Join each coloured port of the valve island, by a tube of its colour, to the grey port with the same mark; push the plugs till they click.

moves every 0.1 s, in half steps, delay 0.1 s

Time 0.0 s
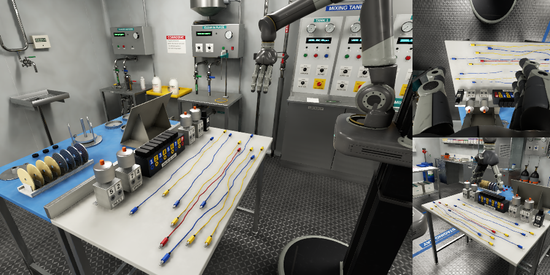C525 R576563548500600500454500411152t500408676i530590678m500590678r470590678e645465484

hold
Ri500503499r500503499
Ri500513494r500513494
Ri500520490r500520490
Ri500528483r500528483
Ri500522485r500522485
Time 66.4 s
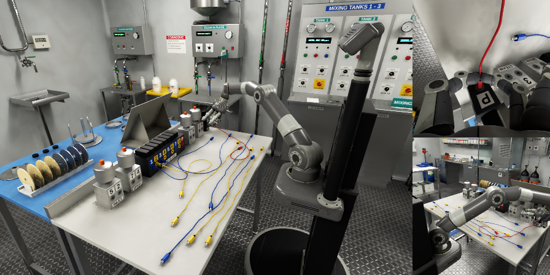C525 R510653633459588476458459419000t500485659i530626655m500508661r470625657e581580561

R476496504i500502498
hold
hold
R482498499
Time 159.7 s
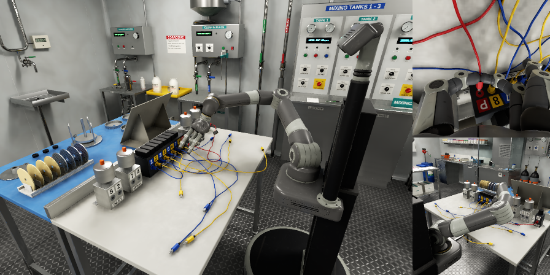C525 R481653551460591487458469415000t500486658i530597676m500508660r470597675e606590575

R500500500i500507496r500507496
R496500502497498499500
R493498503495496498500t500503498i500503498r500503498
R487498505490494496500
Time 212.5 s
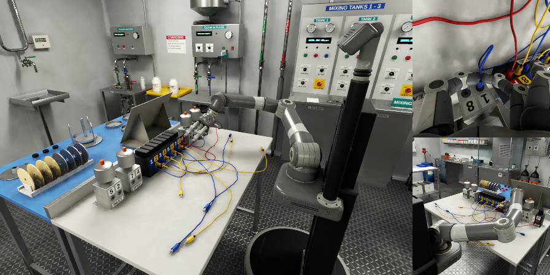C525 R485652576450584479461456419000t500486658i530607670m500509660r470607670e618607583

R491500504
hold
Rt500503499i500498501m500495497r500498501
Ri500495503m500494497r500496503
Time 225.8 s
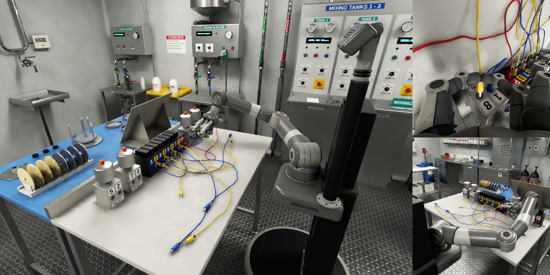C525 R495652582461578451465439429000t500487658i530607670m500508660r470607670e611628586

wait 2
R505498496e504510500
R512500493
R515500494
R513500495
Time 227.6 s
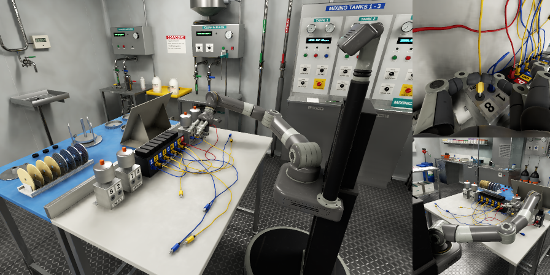C525 R490654583469579447464438430000t500487658i530607670m500508660r470607670e600624584

R491500504
R494500502
Rm500495497
Rt500503498i500497502r500497501
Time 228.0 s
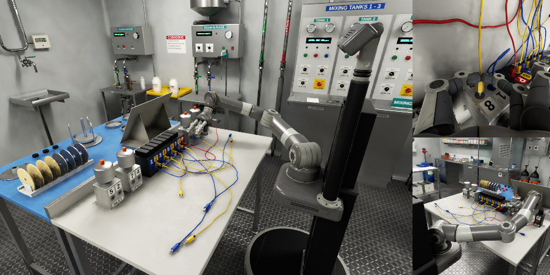C525 R488654583469579447464438430000t500486658i530607670m500508660r470607670e598624583

Rt500504498i500494503m500494497r500495503
R499498503501500502500i500492504m500493496r500493504
R498498505504506505500t500505497i500493504m500492495r500493504e517516504
R499496507507512510500i500495503r500494503
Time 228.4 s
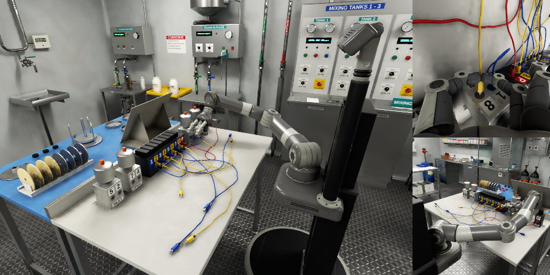C525 R488654583469579447464438430000t500486658i530601673m500508660r470602673e598624584

R498494510507514512500i500496502r500496502
R497492508508514514500r500497501
R495492509508514514500
R497494508505512513500
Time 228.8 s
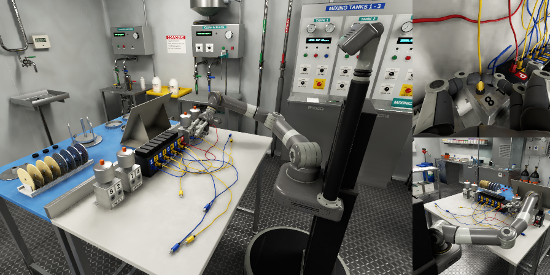C525 R487653585458578455462439430000t500486658i530596676m500509661r470596676e606629585

R492494508504508509500
R489496509
R484498509
R484498509
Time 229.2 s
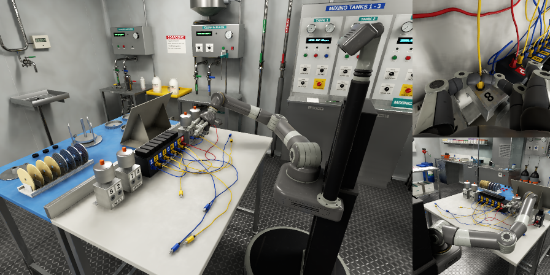C525 R486652586451577459461439431000t500486658i530595676m500509661r470595676e609632586

R486498508
hold
hold
R493500503t500504498i500502499m500493496r500502499
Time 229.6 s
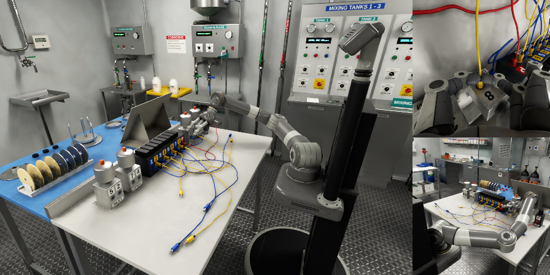C525 R486652586451577459461439431000t500486658i530595676m500509661r470595676e608631586

R498500501t500498499i500514493m500501498r500514493
R500498500t500492500i500523486m500510499r500517491
R500498500t500490500i500522486m500514500r500521487
R510490502500500500500t500489501i500515489r500516489e504504500
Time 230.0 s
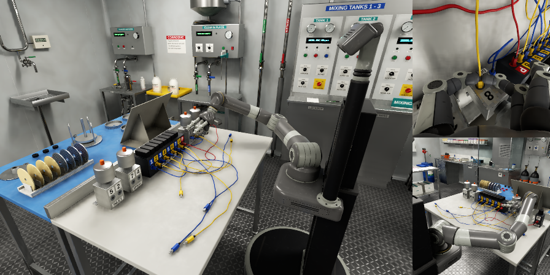C525 R486652586450577460462439431008t500482657i530612667m500513659r470609669e609631586

R519478505i500509492r500513490
R534458503501506497500t500497500m500502500
R546444500504514494500
R545444498504524490500t500501500
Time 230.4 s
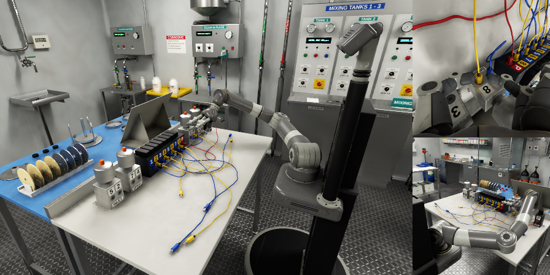C525 R491645587450578462458440432025t500474658i530623658m500522660r470624658e612629586

R538452497505530487500e533458497
R535458496507532486500i500501500e533462495
R536462498509534485500
R538466501507534486500
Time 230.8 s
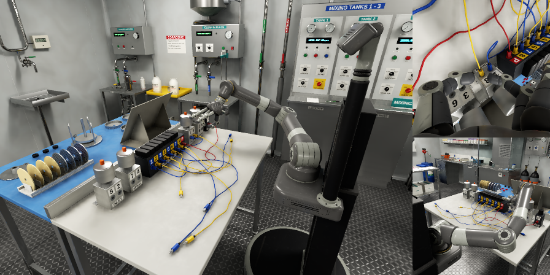C525 R500635587451584478438448442024t500475658i530626656m500522660r470625657e622620585

R538468503507532486500
R540472507506532484500
R541476509508532483500e520454485
R542484512509532485500e520458485
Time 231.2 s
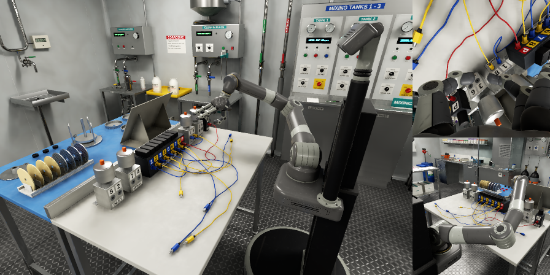C525 R509628588457590495419459458024t500475658i530625657m500522660r470625657e628608582

R545490518507534486500
R544496521507534486500
R542502521506532484500
R540510522508532483500
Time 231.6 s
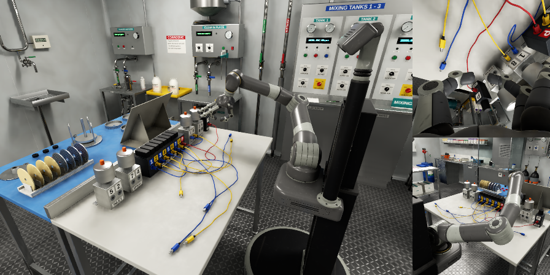C525 R519627593467594511407470479024t500475658i530625657m500522660r470625657e633599578

R538516523509534485500e504470485
R534522523509534485500e500478489
R529528522507534486500
R526532521506534484500
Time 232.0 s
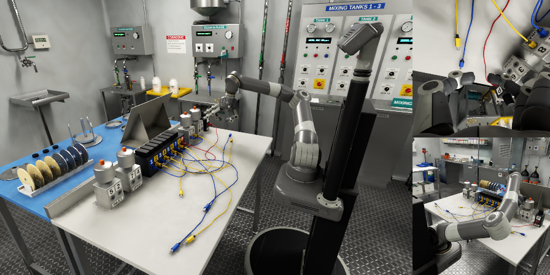C525 R528631598483596523402481503024t500475658i530625657m500522660r470625657e635592575

R524536520508532483500
R520540517509532485500
R517546514507532486500e472494501
R514556513506528489500e473506507
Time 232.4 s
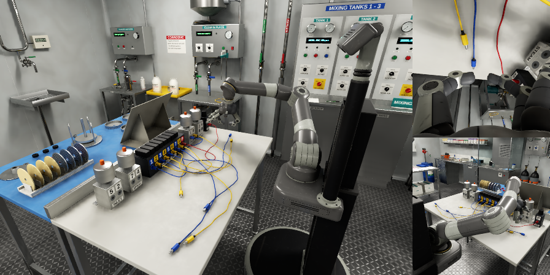C525 R533640603500595530404492527024t500475658i530625657m500522660r470625657e631588573

R509564511507522491500e476514510
R507552506504514494500e485518511
R503536501
R503518501
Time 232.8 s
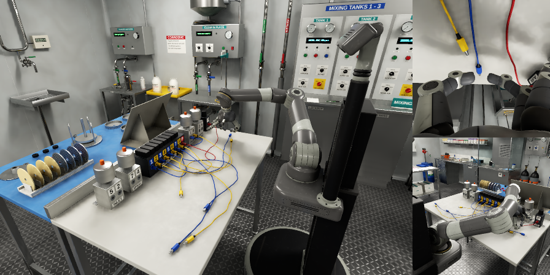C525 R536652605511594533409496541024t500475658i530625657m500522660r470625657e627590575

hold
R500500500
hold
Rt500504500m500496500
R501506502500496500500t500501500i500499501m500497499r500499500
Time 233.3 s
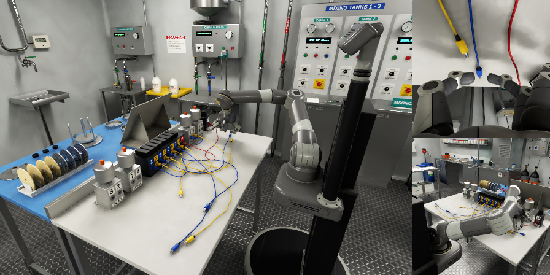C525 R536654605511594533409496541024t500475658i530625657m500522660r470625657e627592576

R503514503500492500500t500503500i500499500m500497500r500500499
R506522504500490500500t500501500m500498499r500499500
R507526506500488500500t500503499i500498502m500495498r500497503
R504526505500488500500t500500499i500503497m500499500r500501500
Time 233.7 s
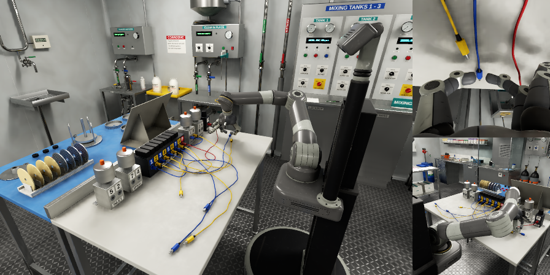C525 R537657606509594533406496535018t500478658i530620661m500519660r470623657e629593576

R504524505500492500500t500502499i500503497m500497499r500499501
R503520503500496500500t500501500i500505496m500502501r500502499e508520508
R503518501500498500500t500501501i500503497
R500514500t500500501m500502501
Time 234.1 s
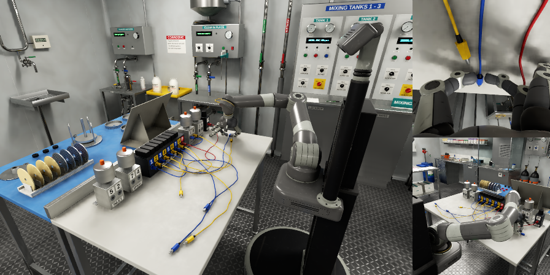C525 R537662606507594534405496530014t500479657i530621661m500517659r470624658e631597578

R500508500
R500508500i500503497
Ri500504497
Ri500504496
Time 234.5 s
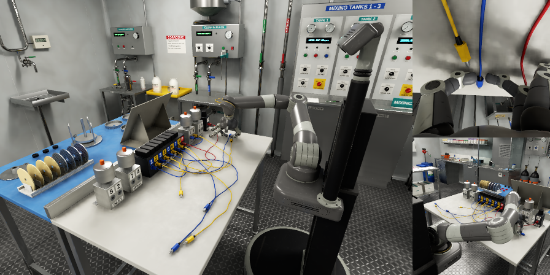C525 R538663607505594534405495530016t500479658i530621660m500518660r470625657e632599578

Ri500504496
Rt500504500m500496500
Ri500501500m500495500
hold
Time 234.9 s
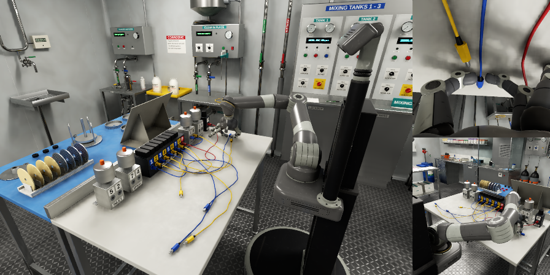C525 R538664607506594534405496530012t500481657i530626656m500517660r470625657e632598578

Rt500503501m500495500
Rt500503501m500495500
Rt500503501i500499501m500495500
Rt500503500m500495500
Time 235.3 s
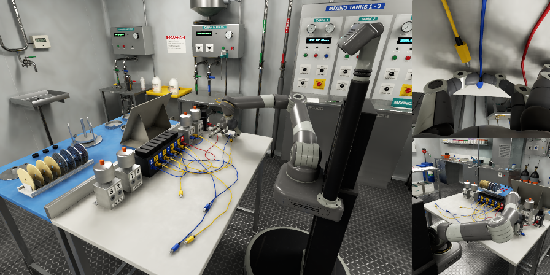C525 R538664606507594534405496530003t500485657i530626656m500511660r470625657e632598578

Rt500499500m500499499
Rt500501499i500497502m500496498r500496503
Rt500502499i500494506r500493506
Ri500492507m500496498r500493506
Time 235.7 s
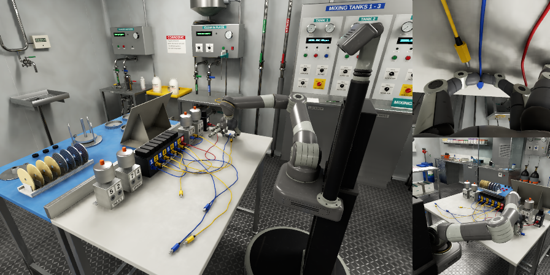C525 R537664607506594534405496530001t500485657i530625656m500509660r470622659e632598578

Rr500492506
R500500500r500492506
R500490500i500492506r500492505
R502478499i500492507r500493505
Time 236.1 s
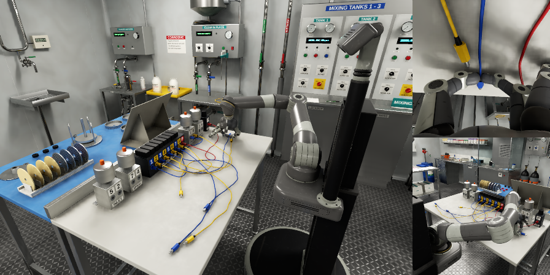C525 R537663607506594534405495529001t500485657i530622659m500509660r470613666e632598578

R501482497i500492506r500494504
Ri500493505m500497499r500497502
R498500501i500497502r500500499
Ri500498501r500502499
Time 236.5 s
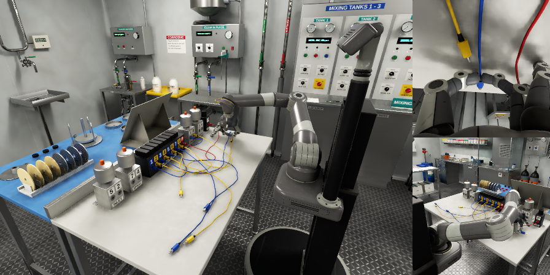C525 R537660606507594534405496530001t500485657i530612667m500509660r470607670e631596577

Ri500498501r500503498
R499496498
R492470492
R485442485500498500500i500499501m500496498r500499500e486470488
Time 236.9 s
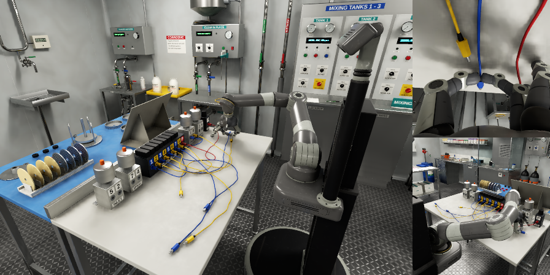C525 R537659606507594534405496530000t500485657i530610668m500509660r470610668e631596577

R474446479501490502500i500498501r500498501
R469466478499480503500
R473484483497474503500i500498501r500499501
R479492487495470504500t500503499i500498501r500498501
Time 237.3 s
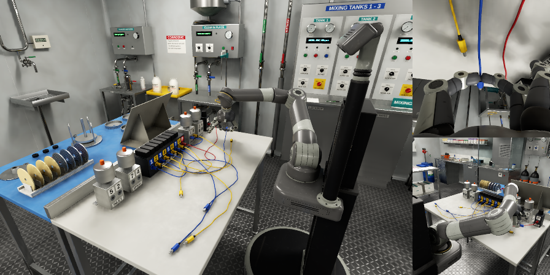C525 R531649602502594534402495519000t500485657i530608669m500509660r470608669e628591575

R483498492495468504500i500496502m500495497r500496503e514520507
R484498494498470505500i500494504m500494497r500493504e515524509
R483500492498470505500t500504498i500493504m500493496r500492504
R482500493498468505500i500492504m500492496r500493504
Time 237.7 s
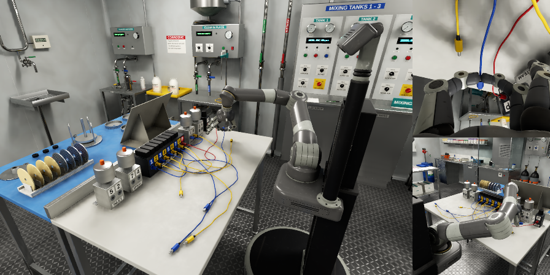C525 R527649600491595531400492496000t500486658i530604672m500509660r470603672e631594577

R482502493497468503500t500505498r500494503
R482504494495470504500i500495502
R483502496496470506500r500497501e508528509
R483502496498470505500e507530510
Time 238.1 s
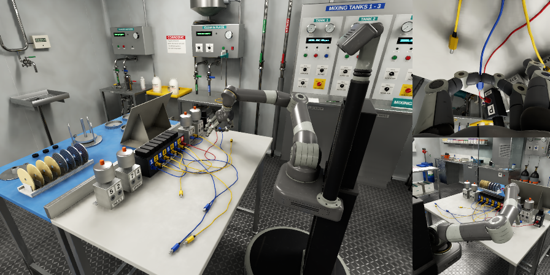C525 R523649598482595525405489472000t500486658i530596675m500508660r470596676e633598578

R481504497498470505500
R481504497498468505500
R482504499498468505500
R482504499495470504500
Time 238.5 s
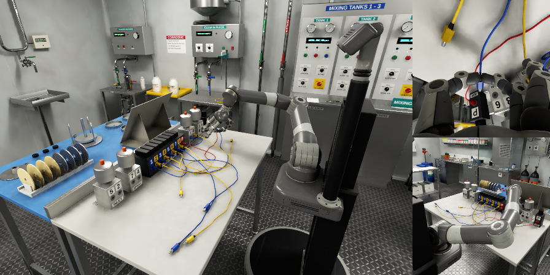C525 R518650597473595518415485450000t500486658i530595676m500508660r470595676e634603580

R480504500495470504500
R479504502498470505500e492522508
R481506502498470505500e491526508
R481506502498468505500e488520507
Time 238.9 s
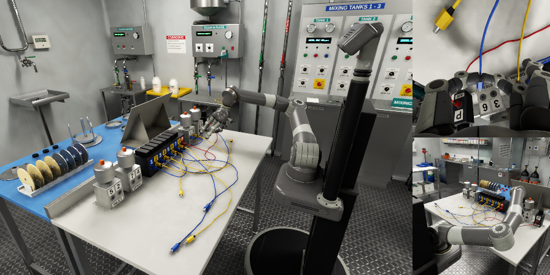C525 R514651597467594508430481432000t500486658i530595676m500508660r470595676e633607581

R480504504498468505500e483516507
R481504506497470503500e483518507
R479504507497474503500
R477504508497478503500
